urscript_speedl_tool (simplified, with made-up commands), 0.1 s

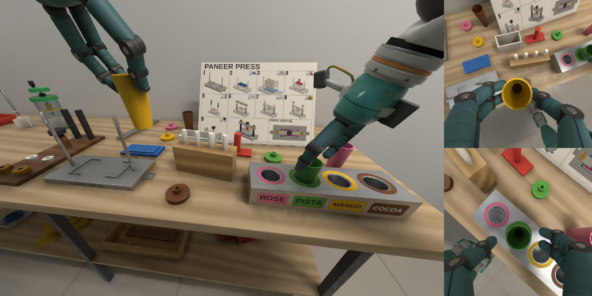R 179 156 241, -19 95 25, 80 0 60, 68, tips 0 -43 145, 12 42 147, -12 42 146. L -141 23 247, 19 92 34, 87 1 -50, 34, tips 0 25 144, 12 -26 146, -12 -25 146. Base. Head 5 30. Camera 264, 0 50 87, 100 0 0

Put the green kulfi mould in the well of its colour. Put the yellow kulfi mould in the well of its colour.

right: speedl(in_tool([-0.042, 0.060, -0.147, -0.06, 0.01, 0.16]), a=5)
right: rq_move(114)
right: set_thumb([0.000, 0.000, 0.000])
right: set_index([0.000, 0.000, 0.000])
right: set_middle([0.000, 0.000, 0.000])
left: speedl(in_tool([-0.001, -0.005, -0.003, 0.00, 0.00, 0.00]), a=5)
left: rq_move(217)
left: set_thumb([0.000, 0.000, 0.000])
left: set_index([0.000, 0.000, 0.000])
left: set_middle([0.000, 0.000, 0.000])
set_base([0.000, 0.000, 0.00])
set_head([0.00, 0.00])
